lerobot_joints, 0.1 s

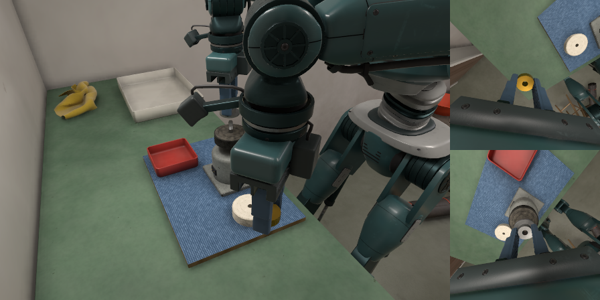R joints 104 20 -95 92 -76 89 -64, 454 -38 200, -1 1 -100, -70 -71 0, 25. L joints 117 38 -120 74 -66 85 158, 552 277 217, 0 -1 -100, -78 -63 1, 29. Torso joints 402. Base. Camera 703 500 489, -33 -76 -56, -91 42 -3
{"right_j1.pos": 103.8, "right_j2.pos": 20.1, "right_j3.pos": -94.9, "right_j4.pos": 91.5, "right_j5.pos": -76.3, "right_j6.pos": 89.5, "right_j7.pos": -64.4, "right_grip.pos": 23, "left_j1.pos": 117.0, "left_j2.pos": 38.3, "left_j3.pos": -119.6, "left_j4.pos": 73.7, "left_j5.pos": -66.0, "left_j6.pos": 84.8, "left_j7.pos": 157.8, "left_grip.pos": 26, "t1.pos": 401.7, "forward.pos": 0.0, "left.pos": 0.0, "turn_left.pos": 0.0}

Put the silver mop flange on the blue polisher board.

{"right_j1.pos": 105.3, "right_j2.pos": 27.5, "right_j3.pos": -93.8, "right_j4.pos": 96.7, "right_j5.pos": -75.3, "right_j6.pos": 91.7, "right_j7.pos": -66.3, "right_grip.pos": 0, "left_j1.pos": 117.1, "left_j2.pos": 38.2, "left_j3.pos": -119.6, "left_j4.pos": 73.7, "left_j5.pos": -66.0, "left_j6.pos": 84.8, "left_j7.pos": 157.9, "left_grip.pos": 1, "t1.pos": 401.7, "forward.pos": -0.1, "left.pos": -0.3, "turn_left.pos": 0.0}
